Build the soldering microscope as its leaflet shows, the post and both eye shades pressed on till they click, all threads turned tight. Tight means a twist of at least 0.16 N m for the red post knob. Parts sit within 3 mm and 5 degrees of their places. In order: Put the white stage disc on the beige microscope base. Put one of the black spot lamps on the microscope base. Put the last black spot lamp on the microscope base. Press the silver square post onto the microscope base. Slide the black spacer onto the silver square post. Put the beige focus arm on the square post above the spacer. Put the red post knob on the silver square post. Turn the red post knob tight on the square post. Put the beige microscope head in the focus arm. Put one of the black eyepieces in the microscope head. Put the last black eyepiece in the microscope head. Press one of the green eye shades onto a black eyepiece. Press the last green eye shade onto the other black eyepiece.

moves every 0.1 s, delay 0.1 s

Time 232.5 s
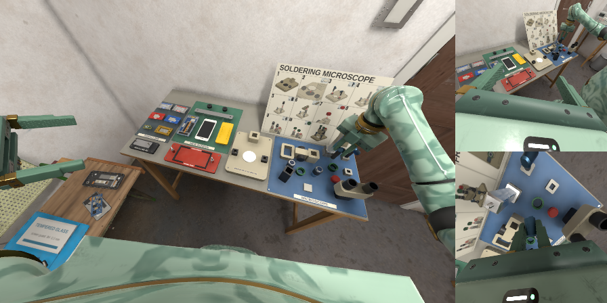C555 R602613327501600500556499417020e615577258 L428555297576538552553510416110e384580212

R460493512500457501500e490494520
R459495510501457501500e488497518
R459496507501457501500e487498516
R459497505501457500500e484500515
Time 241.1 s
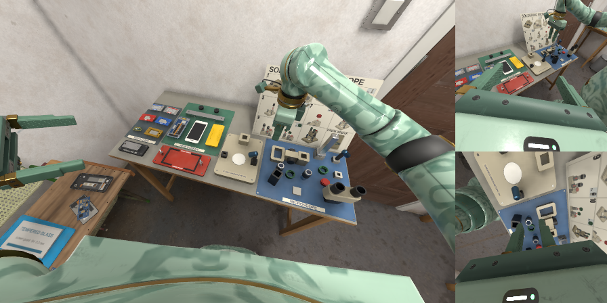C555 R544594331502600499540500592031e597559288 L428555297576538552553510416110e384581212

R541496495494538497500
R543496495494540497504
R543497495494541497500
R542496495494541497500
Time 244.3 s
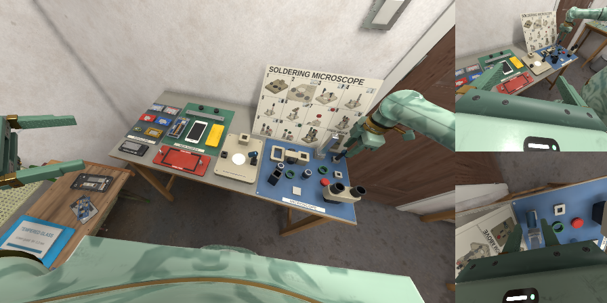C555 R619622332501600499472499404039e627550262 L428555297576538552553510416110e384581212

R500512499
R500506500
hold
hold
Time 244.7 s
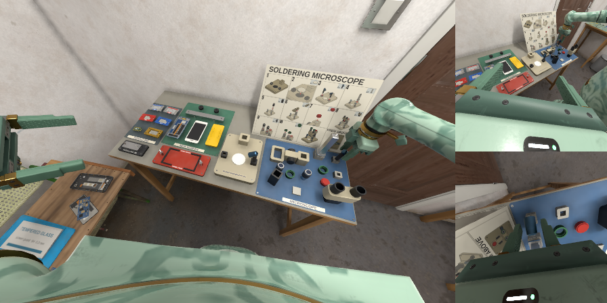C555 R619627332500600499473499404039e626552263 L428555297576538552553510416110e384581212

R500499499500500500461
hold
hold
hold
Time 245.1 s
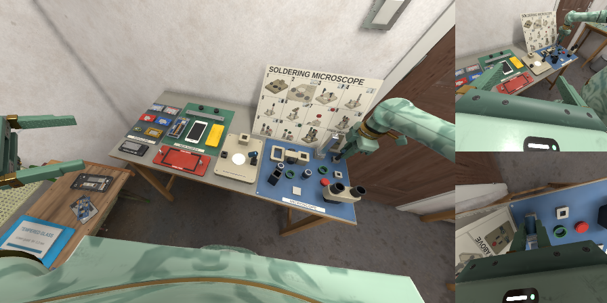C555 R619627332500600499473499404020e626552263 L428555297576538552553510416110e384581212

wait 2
R500489500
R498478499
R489474494
R479476487
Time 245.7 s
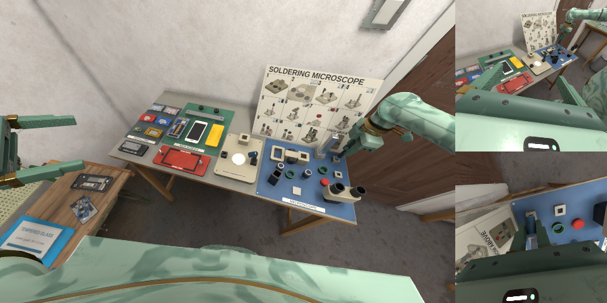C555 R618621332501600500473500404020e627551262 L428555297576538552553510416110e384581212

R469478481
R460481476499500500500
R456482473
R456482473
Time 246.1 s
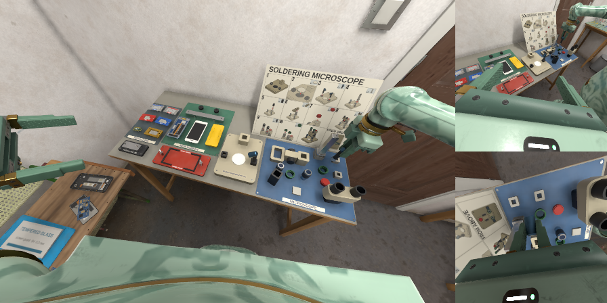C555 R604612323501600500472500404020e630546258 L428555297576538552553510416110e384581212

R454483476
R452486479
R449489484499500500500
R447492489
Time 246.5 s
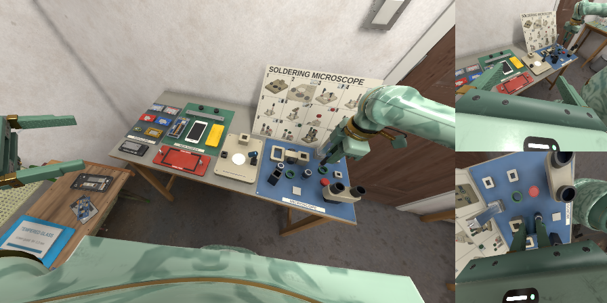C555 R584605314501600500472500404020e631544258 L428555297576538552553510416110e384581212

R446495495
R446499499499500500500
R446500501
R447500502
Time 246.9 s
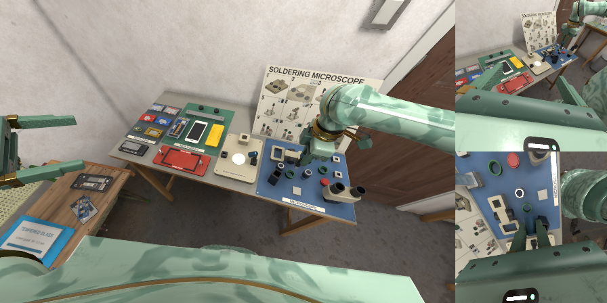C555 R561604312502600499472500404020e622544271 L428555297576538552553510416110e384581212

R447500504
R448501507
R449504512500500500500
R450506518
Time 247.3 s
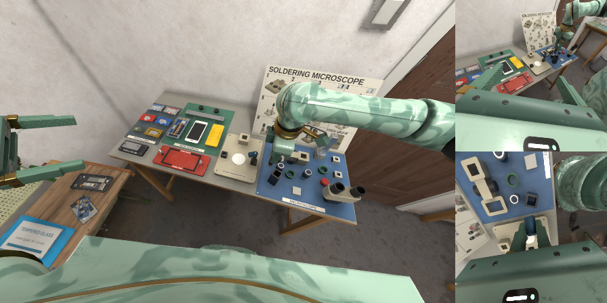C555 R538604315502600499472499404020e606544286 L428555297576538552553510416110e384581212

R452508523
R455509526
R457509528
R457510528
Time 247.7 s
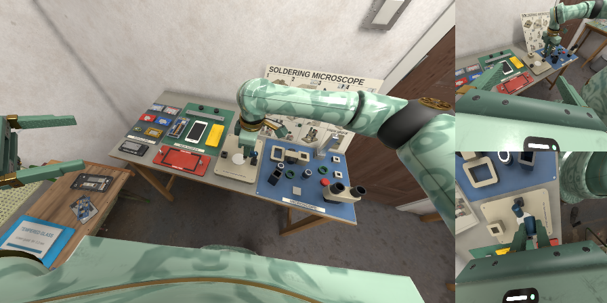C555 R517608325503600498472499404020e584546296 L428555297576538552553510416110e384580212

R461510526
R467509522
R480510514
R492511507
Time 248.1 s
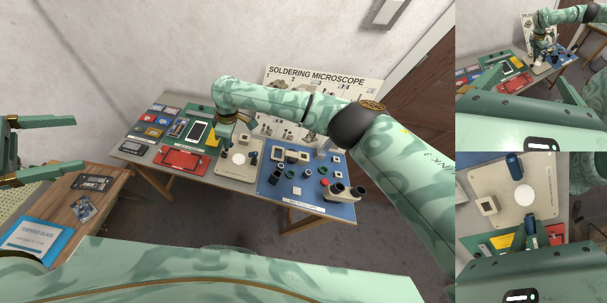C555 R501612335503600498472499404020e563549299 L428555297576538552553510416110e384580212

R499508503
R500504501
R499502500
hold
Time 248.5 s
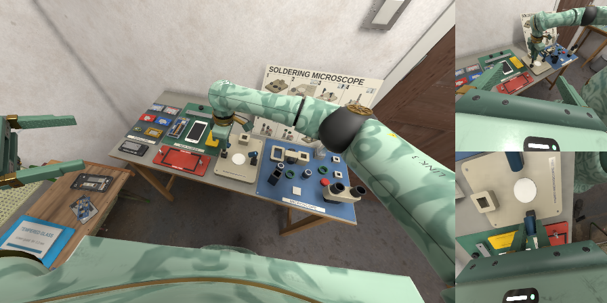C555 R500616336502600499472500404020e559552299 L428555297576538552553510416110e384581212

hold
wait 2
R501500500
R501502501
R501504501501500499500
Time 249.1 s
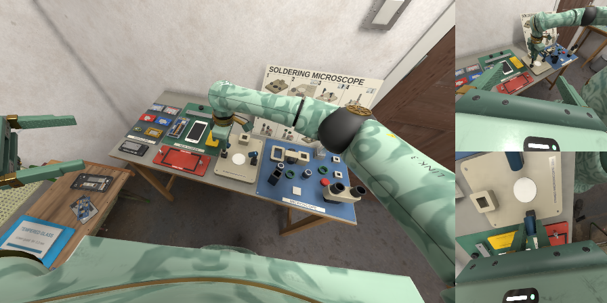C555 R500616337503600499472500404020e559552299 L428555297576538552553510416110e384581212

R500504501
R500504500501500500500
R500504500
R501505500
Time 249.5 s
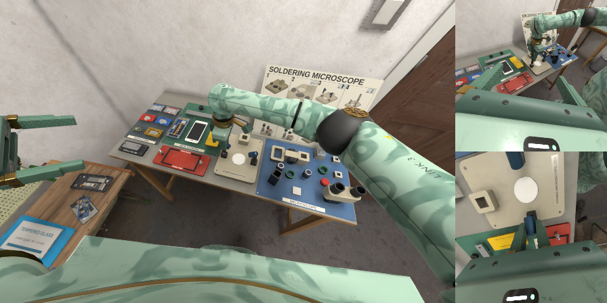C555 R500618337503600501472501404020e559553298 L428555297576538552553510416110e384581212

R500505499
R501506500
R500505500
R501504500
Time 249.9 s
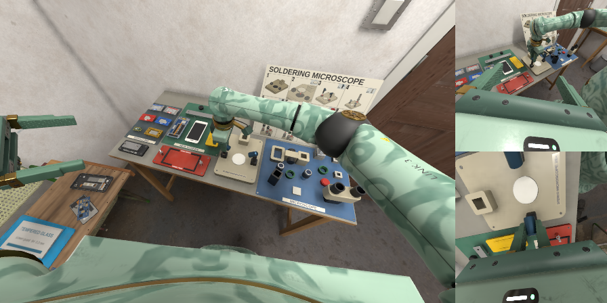C555 R500620337503600500472501404020e559554298 L428555297576538552553510416110e384581212

R501504500
R501504500
hold
hold
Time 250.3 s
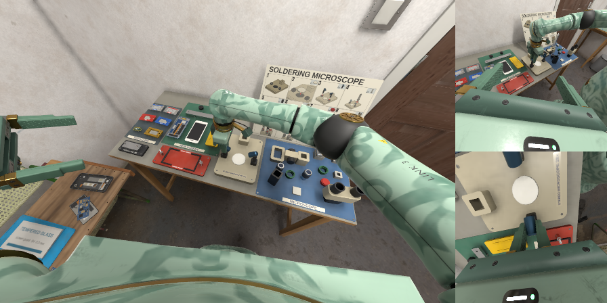C555 R500622337503600500472501404020e558555298 L428555297576538552553510416110e384581212

R500500500500500500511
hold
hold
hold
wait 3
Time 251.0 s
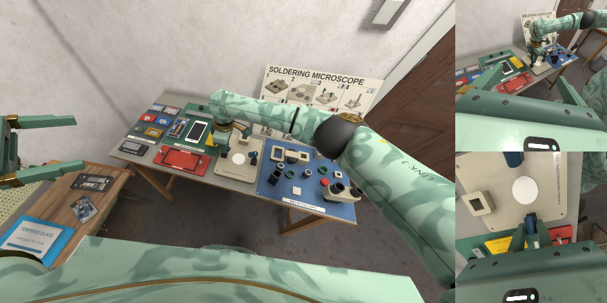C555 R500622337503600500472501404031e558555298 L428555297576538552553510416110e384581212

hold
hold
hold
R500488500
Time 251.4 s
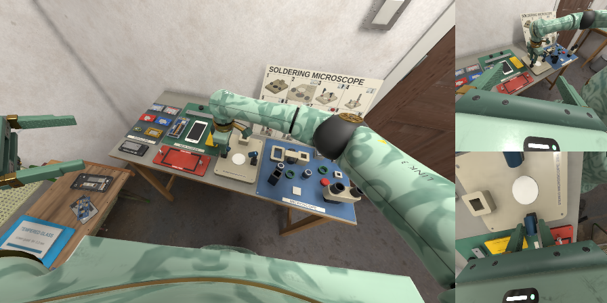C555 R500622337503600500472501404031e558556298 L428555297576538552553510416110e384581212

R502476499500499499500
R510470499502496497500
R521472499503492494500
R537483498505485490500
